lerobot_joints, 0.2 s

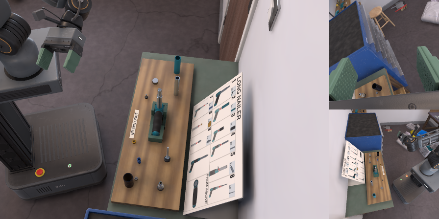R joints 30 -9 127 -75 82 -45, 231 -305 440, -47 -83 -30, -78 55 -29, 86. Torso joints 484. Camera 356 -950 1132, 16 52 -84, 97 -26 2
{"j1.pos": 29.7, "j2.pos": -9.1, "j3.pos": 127.3, "j4.pos": -74.6, "j5.pos": 82.0, "j6.pos": -45.0, "grip.pos": 92, "t1.pos": 484.2}

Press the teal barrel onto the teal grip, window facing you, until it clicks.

{"j1.pos": 22.5, "j2.pos": -5.9, "j3.pos": 128.0, "j4.pos": -74.1, "j5.pos": 81.0, "j6.pos": -44.1, "grip.pos": 70, "t1.pos": 484.2}
